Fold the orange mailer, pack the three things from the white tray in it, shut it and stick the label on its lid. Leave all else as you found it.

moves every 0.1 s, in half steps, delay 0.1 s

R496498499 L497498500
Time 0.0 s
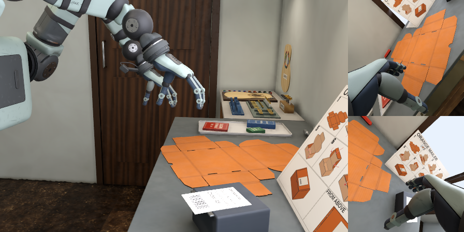C514 R502541444499600500597501475081t513490603i518589604m503590605r489590602e424475412 L487559530501600500403501525081t513510603i518411604m503411605r489410602e436462505

R496494499 L497494500
R499480499e501486501 L497480497e503484500
R499464499e503468503 L497462497e504466499
R496452499e501458501 L496450499e501456499
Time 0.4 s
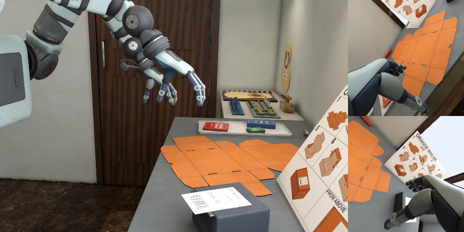C514 R502537444499600500597501475081t513490603i518589604m503590605r489590602e424471413 L487554529501600499403501525081t513510603i518411604m503411605r489410602e435457505

R496446499e500458503 L496446499e497456497
R496450499e500460503 L499452499e499458499
R496460499e501462501 L499460499e503462500
R499462499e504464501 L499462499e504464501
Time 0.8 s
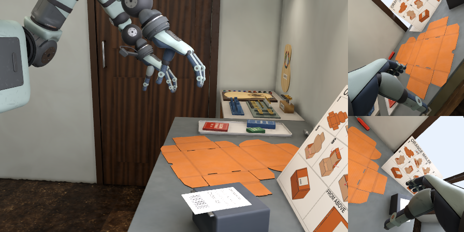C514 R502528444499600500597501475081t513490603i518589604m503590605r489590602e423464413 L487545529501600500403501525081t513510603i518411604m503411605r489410602e434450505

R499468499e506466500 L497468500e510466502
R497484497e506478500 L497482500e511480503
Re504494501
hold
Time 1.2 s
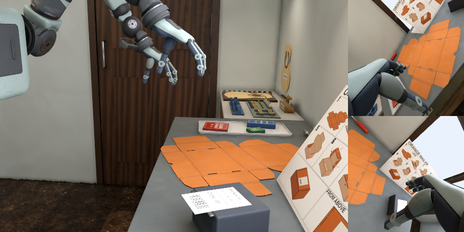C514 R502523444499600500597501475081t513490603i518589604m503590605r489590602e424456412 L487540530501600500403501525081t513510603i518411604m503411605r489410602e436443505

hold
R497496500
hold
R496498499 B503500506
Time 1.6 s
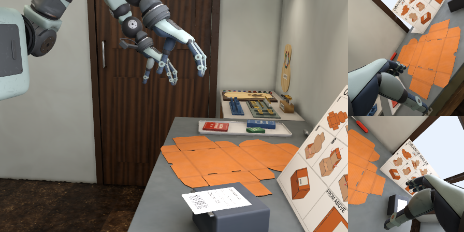C514 R502523444499600500597501475081t513490603i518589604m503590605r489590602e424456413 L487540530501600500403501525081t513510603i518411604m503411605r489410602e436443505

B509499518
B517499533
B524499546
B530500557
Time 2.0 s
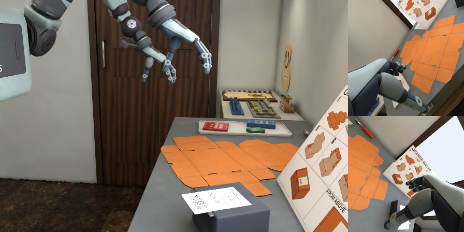C514 R507522452500600500598500482081t513490603i518589604m503590605r489590602e430457415 L486540537501600500402501518081t513510603i518411604m503411605r489410602e437443508

B533500566
B535500570
B536499571
B535499569
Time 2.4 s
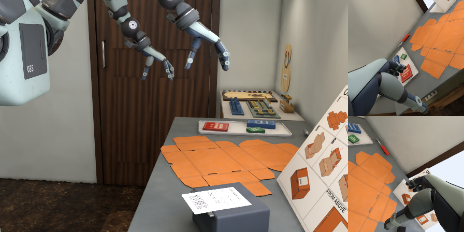C514 R522523479499600500600501502081t513490603i518589604m503590605r489590602e452457426 L484540557501600500400501498081t513510603i518411604m503411605r489410602e441443518

B533500564
B529500556
B523500545
B515499531
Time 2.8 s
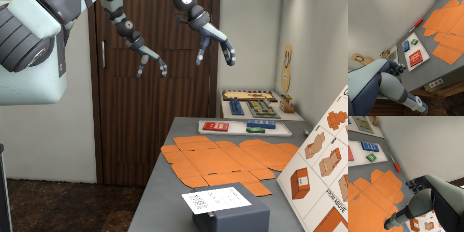C514 R530523505499600500598501521081t513490603i518589604m503590605r489590602e472456440 L478540575501600500402500479081t513510603i518411604m503411605r489410602e442443529

B508499517
hold
hold
hold
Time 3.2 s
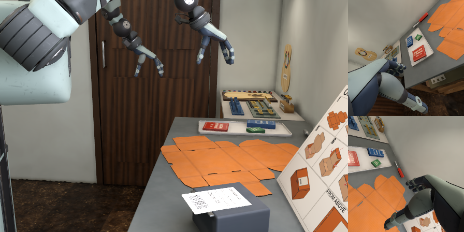C514 R530522511499600500597501525081t513490603i518589604m503590605r489590602e477456445 L475540579501600500403501475081t513510603i518411604m503411605r489410602e442443532

hold
hold
Lm500501500
Li498500500m500513500r500507501
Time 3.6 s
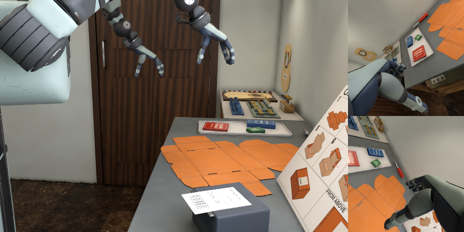C514 R530523511499600500597501525081t513490603i518589604m503590605r489590602e477456446 L476540579501600500403501475081t513510603i518411604m503411605r489410602e442443533

Li497500500m500540488r500532497
Li496500500m501547471r501553476
Li497500500m502537460r502548460
Li498500500m502517468r502525458
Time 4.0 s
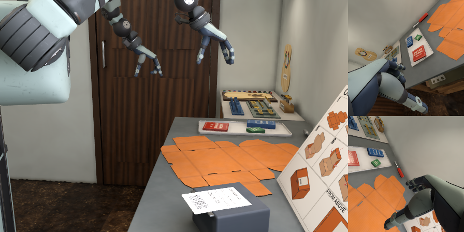C514 R530523511499600500597501525081t513490603i518589604m503590605r489590602e477456445 L476540579501600500403501475065t513510603i514411604m504454587r491453591e442443532

Lr501506474
hold
Lm500500498r500500496
R500516489500488500500t500503501i500497501m500497500r500497500 L502516484501510496500t500497501i500503501
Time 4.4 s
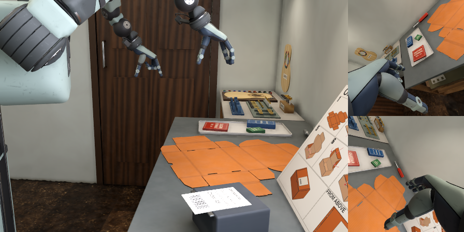C514 R530523511499600500597501525081t513490603i518589604m503590605r489590602e477456445 L476540579501600500403501475060t513510603i513411604m505464563r492467557e442443532

R503550475497468503500t500507501i500493501m500493500r500493500 L509550461503528489500t500494501i500507501
R508574465496454504500t500510501i500490501m500490500r500490500 L515574444505540485500t500491499i500510498
R509582463494448503500t500511500i500490500m500489500r500489500 L518580438506542483500t500490494i500510493
R508580465496448501500t500511500i500490500m500489500r500489500 L517578439506534486500t500489489i500510489
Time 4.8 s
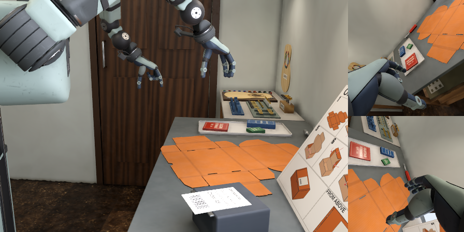C514 R531534506498600497587503549071t513498605i518580606m503582605r490582602e483458437 L479552570509600501400509497048t513503604i513421604m505463562r492467555e445447541

R505578465497448503500t500511500i500490500m500489500r500489500 L514578439504526490500t500490488i500507490
R503578463496448504500t500511500i500489500m500489500r500489500 L512576435503520492500t500491499i500507499m500500499
R506580463496448504500t500505500i500499500m500499500r500495500 L513572429502516493500t499499498i499499499m500501500
R508580465496448504500t501516498i500493499m500496499r500496500 L511568425501512496500t500499497i500501497m500500501e545574509
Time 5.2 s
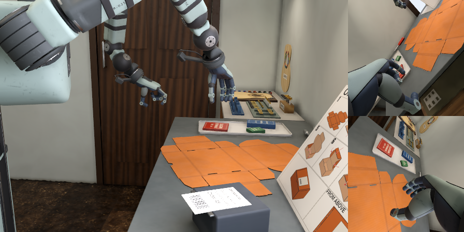C514 R533552499498600493562507579045t513510605i518568606m503569605r490568602e492466427 L483569557517599502403516516032t513491595i513430596m505463562r492467555e451461554

R508580465496448501500t500501500i500498500m500498500 L511562420501512496500t500493498i501508497m500500499r500499499e547572497
R506580463496448501500t500502500i500495500m500495500r500497500 L510554412501512496500t500502499i500499499m500499500r500499500e544568488
R505576465497448503500t500502500i500497500m500499500 L510544410500510494500t500500499i500499500e540562484
R503560472497460503500t501517496i500491498m500496499 L509536405500510494500t500502497i499497498m500500501r500500501e542554468
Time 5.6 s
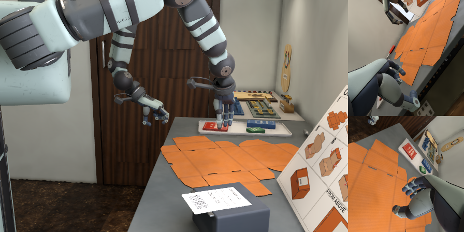C514 R534570491499599489526511596037t513515604i518565605m503566605r490566602e498477423 L486582539520598502405519525029t513489593i513433593m505463562r492466555e461477555

R500526486497482500500t500499500i500499500m500499500 L513524404501510496500t500500498e539536451
Ri500502501m500498501 L514510400501510496500i500500499e536514437
R499496499m500500501 L516494401501510496500e533492416
Ri500502500 L517484403500508497500e524466399
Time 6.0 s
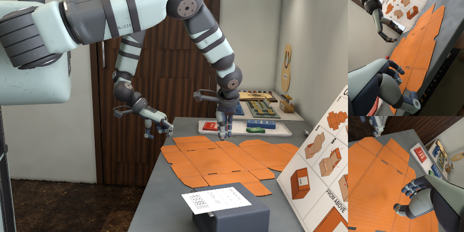C514 R535576489500599487513513598034t513517604i518563606m503564606r490565602e500482423 L490586515524597501408522533030t513490591i513431591m505463563r492466556e471485540

L520476403500508497500
L521472404500508497500
L520470406501508499500
L515476432501504499500
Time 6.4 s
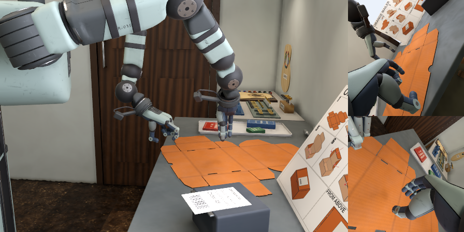C514 R535576488500599487513513598036t513515604i518563605m503564606r490565602e500482423 L495582496525597499410524538030t513490591i513431592m505463563r492466556e471476522

L508486470501500499500
hold
hold
hold
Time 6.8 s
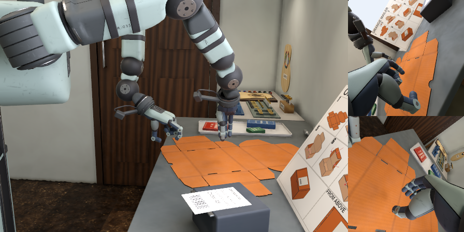C514 R535576488500599487514513598036t513515604i518564605m503564606r490565602e500482423 L497579490526597500411524539030t513490591i513431592m505463563r492466556e469470512

L497500500
R496498499 L496500499
R494496497 L494498497
hold
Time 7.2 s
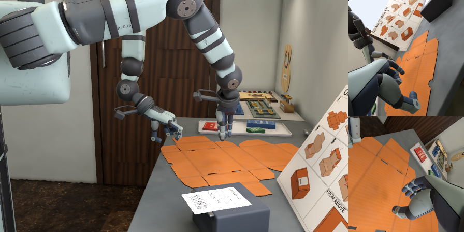C514 R535576488500599487514513598036t513515604i518564605m503564606r490565602e500482423 L496580490526597500411524539030t513490591i513431592m505463563r492466556e469470512

hold
hold
R504536507 L500528497e518538530
R510572513501498501500 L504556493e532572550
R510578513 L510566493e529582539
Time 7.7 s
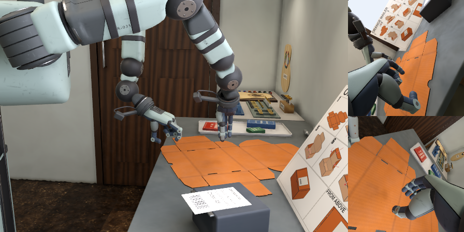C514 R535579488500599487514512598036t513515604i518564605m503564606r490565602e500484424 L496582489526597500411524539030t513490591i513431592m505463563r492466556e470473514

R506564506 L509560492499502499500e522568515
R497542500 L502534493e511540497
R494528497 L496510496501500499500
R496522499
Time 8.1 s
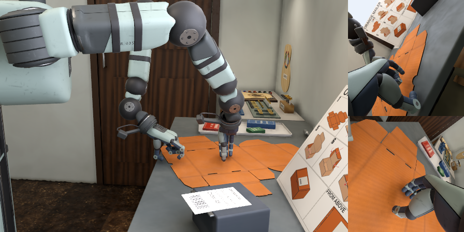C514 R537593490499599488513512598036t513515604i518564605m503564606r490565602e502496428 L498594488526596499411524539030t513490591i513431592m505463563r492466556e475487518

R496526496
R492528494i500502501
R487526490496500501500i500504501
R486526488i500505502m500504501
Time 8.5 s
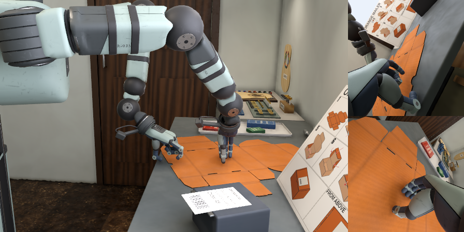C514 R537594491501600490513510599033t513515604i517560604m503561604r490565602e502498428 L498594488527596500411524539030t513490591i513431592m505463563r492466556e475487519

Ri501506502m500505501
Ri501507502
Rm500505501
Ri502508502
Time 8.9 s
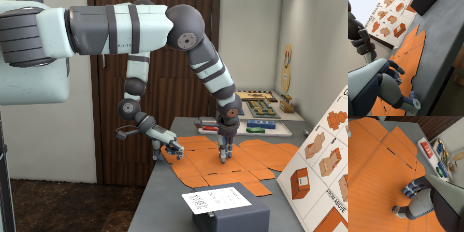C514 R536594491501600491513509599034t513515604i517561604m503563605r490565602e502498428 L498594488527596500411524539030t513490591i513431592m505463563r492466556e475487519

hold
Ri502508502 L501498501
Ri502509502m500503501 L503498503
L503500503
Ri503510502m500503501
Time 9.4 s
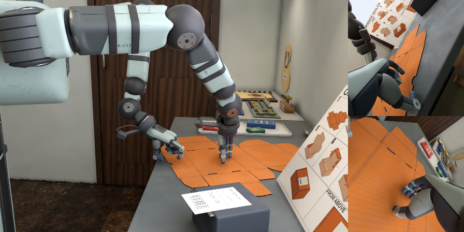C514 R536594491501600491513509599035t513515604i517561605m504564605r490565602e502498427 L498594488527596500411524539030t513490591i513431592m505463563r492466556e475487519

Rm500503502
Ri503510502
R487530493i502511502
R487534493m499502501
R487536493i502512501m499502501
hold
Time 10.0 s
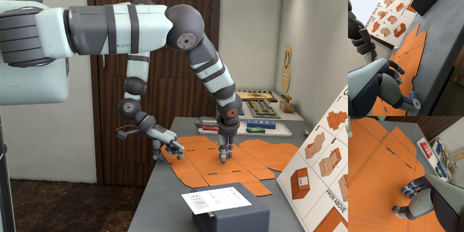C514 R537594491501600492513508599035t513515604i518561606m504564606r490565602e502498427 L498594488527596500411524539030t513490591i513431592m505463563r492466556e475487519

R487538493i503513501
Ri503514501m499502501
R486538491i503515501
Ri503516501
Ri503517501m499503501
hold
Ri503518501
Ri503518501 L501504501
Ri503519501 L500510503
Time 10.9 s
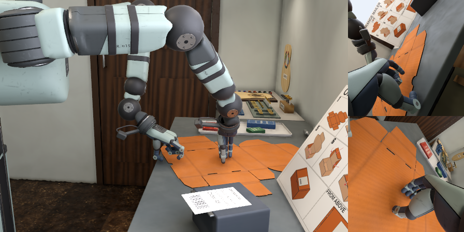C514 R537594491502600492513508599035t513515604i518561605m503564605r490565602e502498427 L498594488527596500411524539030t513490591i513431592m505463563r492466556e475487519

L501516504499500501500
Ri503520500 L501518504
Ri503520500 L501516504
Ri503520500 L504510504
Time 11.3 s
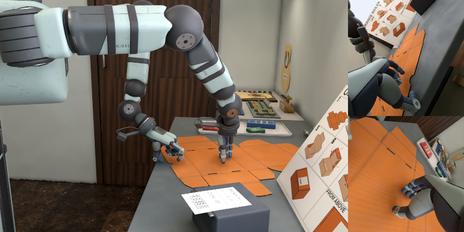C514 R536594491502600492514508599036t513515604i517562605m503565605r490565602e502498427 L498595488526597500411524539029t512489591i513431592m505463563r492466556e476489518

Ri503520500 L504506504t501502500
R487540496m500500501 L504504504t500503500
L507502504
Ri503521500 L513502504
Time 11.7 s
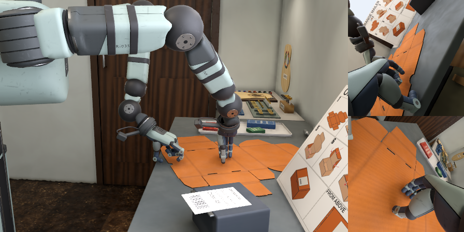C514 R536594491502600492513507599036t513515604i518562605m503565605r490565602e502498427 L498595488526597500411524539030t513489591i513431592m505463563r492466556e475488519

Ri503522500 L520504506t499502500
Rm500500501 L524504507
L518504507
Ri503523499m500499500
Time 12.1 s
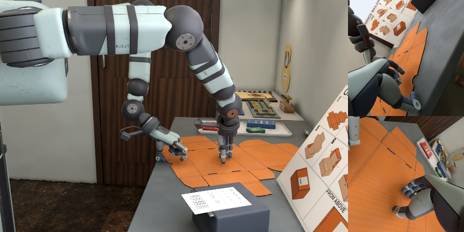C514 R537594491502600492513507599036t513515604i518562605m503565605r490565602e502498427 L501595489526597500411524539032t513492591i513431592m505463563r492466556e475488519

hold
L506504503t499500500
R486538494i503524500
Rm500498501 Lt499499500
hold
L510502504
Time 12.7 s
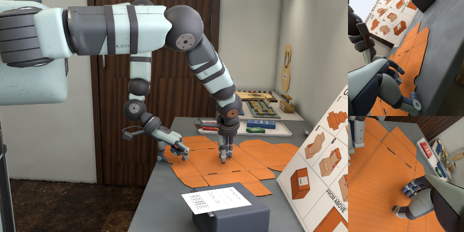C514 R536594490502600492513508599036t513515604i518563605m503565605r490565602e502498427 L502595489526597500411524539032t513492591i513431592m505463563r492466556e475488519

Ri503524499 L520500506t498498500
L522498509499502499500t498498499
L520498506t496496499
L518500505499500496500
